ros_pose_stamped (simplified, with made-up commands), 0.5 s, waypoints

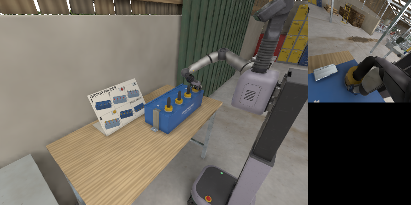R 462 -209 173, 16 -33 -93, -90 -44 0, 45, tips 12 9 104, 20 66 105, 5 67 105, -9 37 47. Base. Camera -23 900 713, 56 -66 -50, -76 -65 0
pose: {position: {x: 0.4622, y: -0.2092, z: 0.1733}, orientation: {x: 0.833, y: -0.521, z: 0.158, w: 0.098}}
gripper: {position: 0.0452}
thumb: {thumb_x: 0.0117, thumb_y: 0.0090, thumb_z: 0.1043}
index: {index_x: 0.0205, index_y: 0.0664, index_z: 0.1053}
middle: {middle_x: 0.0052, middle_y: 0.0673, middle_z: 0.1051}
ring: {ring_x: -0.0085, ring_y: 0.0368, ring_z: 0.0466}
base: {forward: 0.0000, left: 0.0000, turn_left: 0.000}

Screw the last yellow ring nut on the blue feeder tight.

pose: {position: {x: 0.4656, y: -0.2065, z: 0.1723}, orientation: {x: 0.400, y: -0.897, z: 0.075, w: 0.174}}
gripper: {position: 0.0302}
thumb: {thumb_x: 0.0147, thumb_y: 0.0311, thumb_z: 0.1013}
index: {index_x: 0.0185, index_y: 0.0564, index_z: 0.1043}
middle: {middle_x: 0.0050, middle_y: 0.0581, middle_z: 0.1032}
ring: {ring_x: -0.0085, ring_y: 0.0368, ring_z: 0.0465}
base: {forward: 0.0000, left: 0.0001, turn_left: 0.000}
